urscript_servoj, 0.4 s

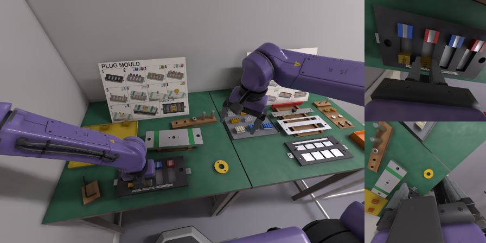R joints 151 58 44 118 87 104 -126, 420 -255 221, 0 0 -100, -65 -76 0, 94. L joints 137 18 40 131 -51 -50 -87, 342 89 44, 0 0 -100, -1 -100 0, 25. Torso joints 682. Base. Camera 128 -13 596, 66 -11 -74, -17 -99 0
servoj([2.6429, 1.0094, 0.7680, 2.0641, 1.5171, 1.8113, -2.1906]) # right
rq_move(0) # right
servoj([2.3965, 0.3191, 0.7060, 2.2785, -0.8962, -0.8736, -1.5141]) # left
rq_move(186) # left
set_torso([0.682])
set_base([0.000, 0.000, 0.0000])

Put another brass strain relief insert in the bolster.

servoj([2.3966, 0.3179, 0.7066, 2.2778, -0.8951, -0.8743, -1.5136]) # left
rq_move(156) # left
set_base([0.000, 0.000, -0.0003])
